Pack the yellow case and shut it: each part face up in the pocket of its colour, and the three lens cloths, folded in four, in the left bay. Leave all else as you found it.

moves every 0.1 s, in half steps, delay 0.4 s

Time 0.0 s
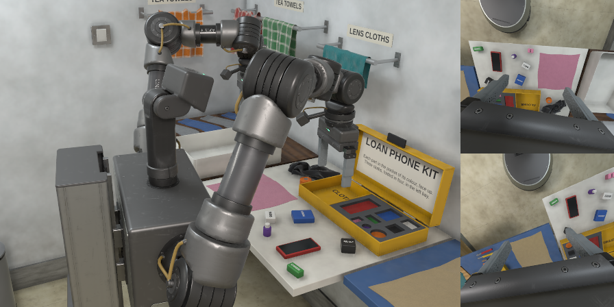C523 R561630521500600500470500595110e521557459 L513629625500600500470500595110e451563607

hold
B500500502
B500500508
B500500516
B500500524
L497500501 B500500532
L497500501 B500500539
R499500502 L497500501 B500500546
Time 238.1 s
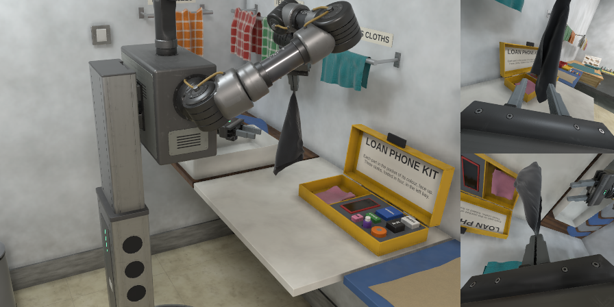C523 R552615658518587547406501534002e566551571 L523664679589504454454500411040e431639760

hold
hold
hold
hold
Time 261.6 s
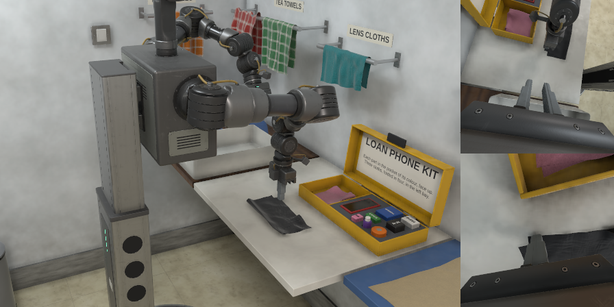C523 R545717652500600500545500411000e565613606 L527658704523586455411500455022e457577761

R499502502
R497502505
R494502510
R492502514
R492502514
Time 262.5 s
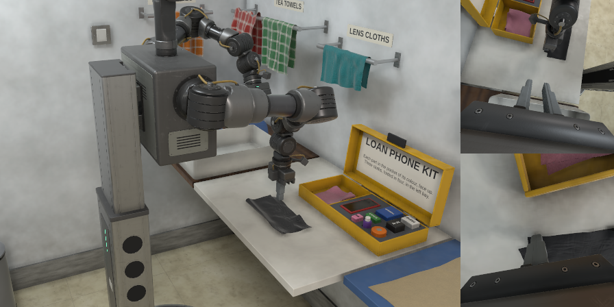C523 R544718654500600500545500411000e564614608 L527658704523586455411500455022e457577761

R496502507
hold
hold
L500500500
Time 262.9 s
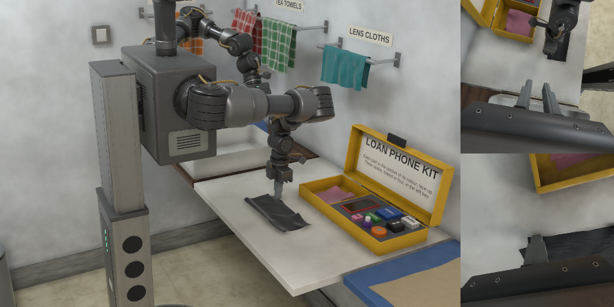C523 R542718657500600500546500411000e562614610 L527658704523586455411500455022e457577761

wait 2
R498486499
R498470495
R498458478
R497456457
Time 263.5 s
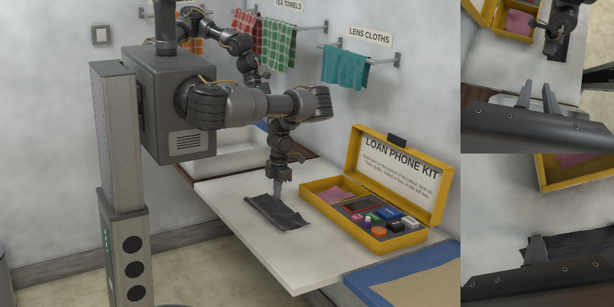C523 R542717658500600500546500411000e562614611 L527658704523586455411500455022e457577761

R497460441
R497464432
R496468429
R495470431e525472452
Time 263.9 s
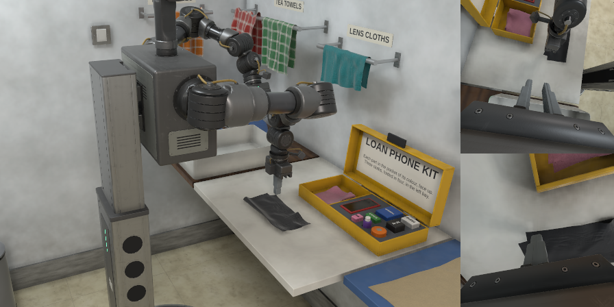C523 R541712655500600501545501411000e564611609 L527658704523586455411500455022e457577761

R494474430e520474456
R493476432
R491486442
R495494460
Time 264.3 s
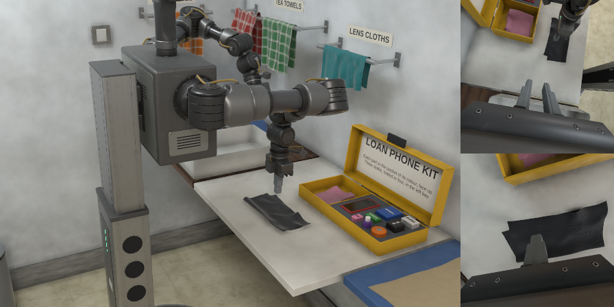C523 R540704641500600501545501411000e570605599 L527658704523586455411500455022e457577761

R496500479
hold
hold
hold
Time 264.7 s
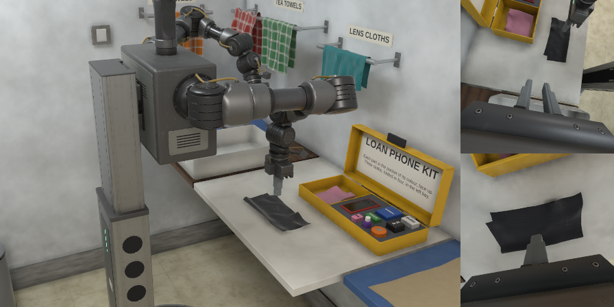C523 R539700629500600501546501411000e574601590 L527658704523586455411500455022e457576761

hold
R500500500500500500540
R500500500500500500540
R500500500500500500540
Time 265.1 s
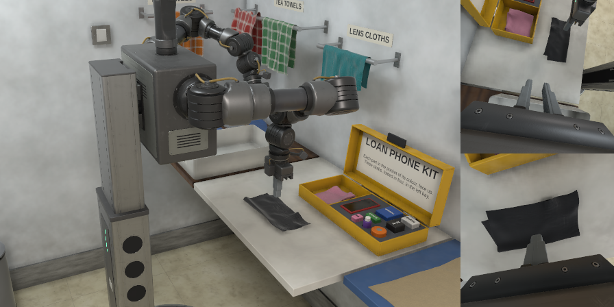C523 R538700627500600501545501411000e575601588 L527658704523586455411500455022e457576761

R500500500500500500540
R500500500500500500532
hold
hold
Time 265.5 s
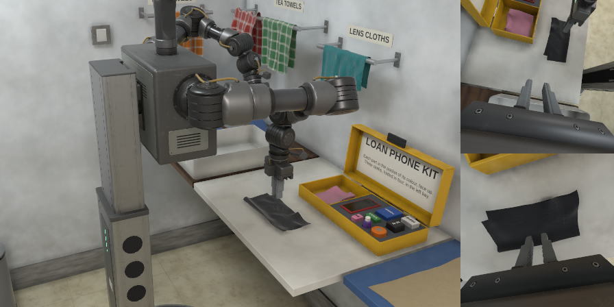C523 R539700627500600501545501411025e575601589 L527658704523586455411500455022e457576761

hold
R499502502
R500510504
R499520506
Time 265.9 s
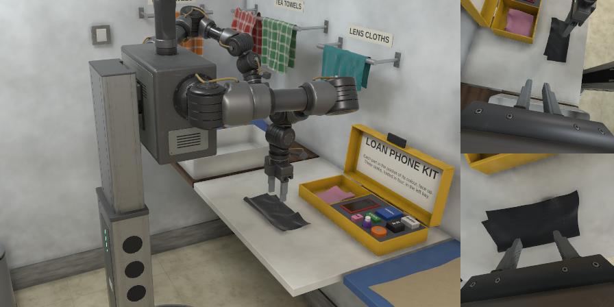C523 R539700627500600500545501411064e575601589 L527658704523586455411500455022e457576761

R500528509
R499532511
R499532511
R500534509
R499534506
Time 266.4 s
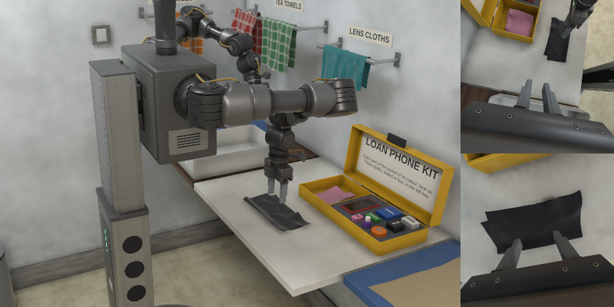C523 R538703628500600500545501411064e574602589 L527658704523586455411500455022e457576761

R498534503
R499534502
R500532500
R501524498
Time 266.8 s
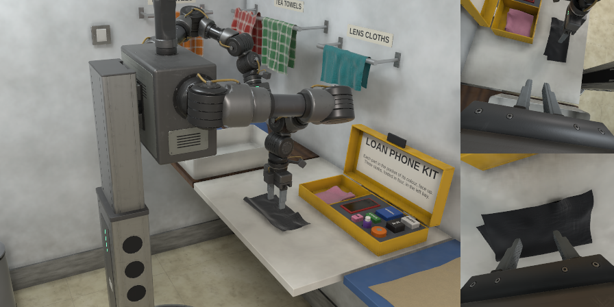C523 R538710630500600500545500411064e573608591 L527658704523586455411500455022e457576761

R500514500
hold
hold
hold
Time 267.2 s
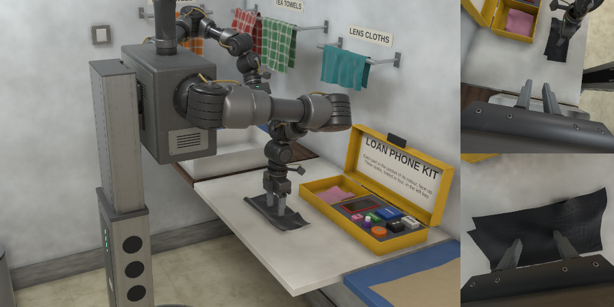C523 R538717631500600500545500411064e572614592 L527658704523586455411500455022e457576761

R500504500502500501490
R500504500502500501490
R500504500500500500490
R500504500500500500490
R500504500502500501490
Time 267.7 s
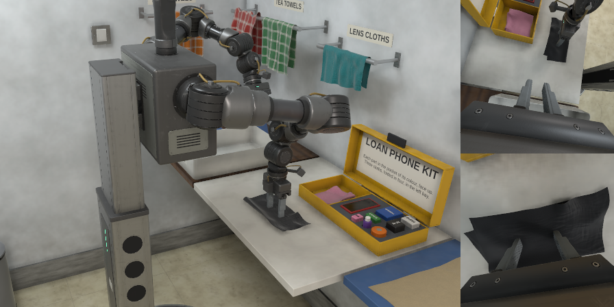C523 R538717631500600500545500411064e572615592 L527658704523586455411500455022e457576761

R498504499502500501490
hold
R500504500500500500490
R500504500500500500490
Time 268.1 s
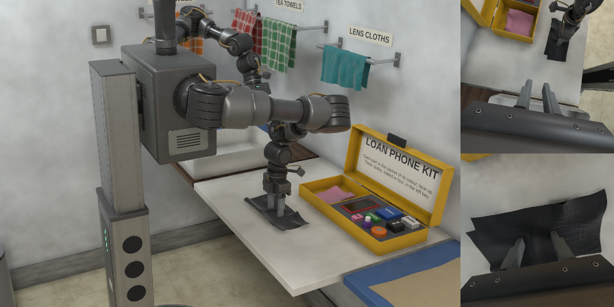C523 R538717631500600500546500411054e572615592 L527658704523586455411500455022e457576761

R500504500500500500490
R501504498500500500490
R501504498500500500490
R501504498502500501490
